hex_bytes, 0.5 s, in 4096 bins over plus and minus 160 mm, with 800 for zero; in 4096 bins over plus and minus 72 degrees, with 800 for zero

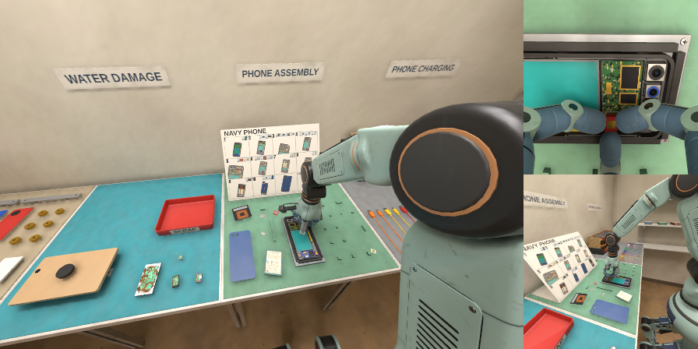R 155 561 377, 0 100 0, 35 0 94, 11, tips 0 -13 132, 12 7 132, -12 6 132. Base. Camera 576, 0 64 77, 100 0 0

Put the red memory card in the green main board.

800800800800800800E428007C581384081A8157BE82181C800800800
